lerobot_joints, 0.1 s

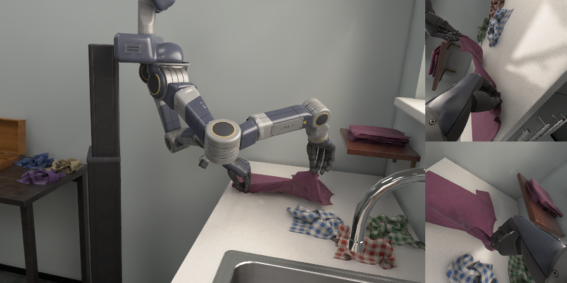R joints 63 68 -72 77 86 -71 -38, 550 -320 1054, 0 0 -100, 72 70 0, 0, tips 15 43 124, 22 51 126, 7 50 126, -13 47 122, -28 49 109. L joints -33 23 -44 87 -25 -83 31, 367 -141 927, 27 28 -92, -79 61 -4, 0, tips 15 -49 123, 17 -62 125, 4 -44 124, -13 -47 122, -28 -48 109. Torso joints 695. Base. Camera -73 -1368 1442, 25 93 -25, 97 -24 5
{"right_j1.pos": 63.1, "right_j2.pos": 67.8, "right_j3.pos": -72.1, "right_j4.pos": 76.7, "right_j5.pos": 86.2, "right_j6.pos": -70.9, "right_j7.pos": -38.3, "right_grip.pos": 0, "right_thumb_x.pos": 14.9, "right_thumb_y.pos": 42.8, "right_thumb_z.pos": 124.4, "right_index_x.pos": 22.2, "right_index_y.pos": 50.8, "right_index_z.pos": 125.8, "right_middle_x.pos": 6.6, "right_middle_y.pos": 50.2, "right_middle_z.pos": 126.5, "right_ring_x.pos": -12.6, "right_ring_y.pos": 46.9, "right_ring_z.pos": 121.8, "right_little_x.pos": -27.6, "right_little_y.pos": 48.8, "right_little_z.pos": 109.2, "left_j1.pos": -32.8, "left_j2.pos": 22.9, "left_j3.pos": -44.1, "left_j4.pos": 86.6, "left_j5.pos": -24.6, "left_j6.pos": -83.4, "left_j7.pos": 31.2, "left_grip.pos": 0, "left_thumb_x.pos": 14.5, "left_thumb_y.pos": -49.0, "left_thumb_z.pos": 123.4, "left_index_x.pos": 17.4, "left_index_y.pos": -61.9, "left_index_z.pos": 125.3, "left_middle_x.pos": 4.3, "left_middle_y.pos": -44.2, "left_middle_z.pos": 123.9, "left_ring_x.pos": -12.8, "left_ring_y.pos": -47.0, "left_ring_z.pos": 121.9, "left_little_x.pos": -28.0, "left_little_y.pos": -48.5, "left_little_z.pos": 109.4, "t1.pos": 695.3, "forward.pos": 0.0, "left.pos": 0.0, "turn_left.pos": 0.0}

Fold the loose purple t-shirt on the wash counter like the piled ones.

{"right_j1.pos": 63.1, "right_j2.pos": 67.8, "right_j3.pos": -72.1, "right_j4.pos": 76.7, "right_j5.pos": 86.2, "right_j6.pos": -71.0, "right_j7.pos": -38.3, "right_grip.pos": 0, "right_thumb_x.pos": 21.1, "right_thumb_y.pos": 81.9, "right_thumb_z.pos": 101.3, "right_index_x.pos": 18.1, "right_index_y.pos": 27.3, "right_index_z.pos": 113.9, "right_middle_x.pos": 4.6, "right_middle_y.pos": 37.1, "right_middle_z.pos": 119.5, "right_ring_x.pos": -12.6, "right_ring_y.pos": 46.8, "right_ring_z.pos": 121.8, "right_little_x.pos": -27.1, "right_little_y.pos": 48.5, "right_little_z.pos": 109.5, "left_j1.pos": -30.1, "left_j2.pos": 21.3, "left_j3.pos": -43.9, "left_j4.pos": 90.6, "left_j5.pos": -20.2, "left_j6.pos": -80.4, "left_j7.pos": 24.2, "left_grip.pos": 0, "left_thumb_x.pos": 20.2, "left_thumb_y.pos": -84.6, "left_thumb_z.pos": 101.7, "left_index_x.pos": 19.6, "left_index_y.pos": -38.5, "left_index_z.pos": 116.1, "left_middle_x.pos": 4.9, "left_middle_y.pos": -36.1, "left_middle_z.pos": 118.7, "left_ring_x.pos": -12.8, "left_ring_y.pos": -46.8, "left_ring_z.pos": 121.8, "left_little_x.pos": -27.9, "left_little_y.pos": -48.4, "left_little_z.pos": 109.4, "t1.pos": 695.4, "forward.pos": 0.0, "left.pos": 0.0, "turn_left.pos": 0.0}
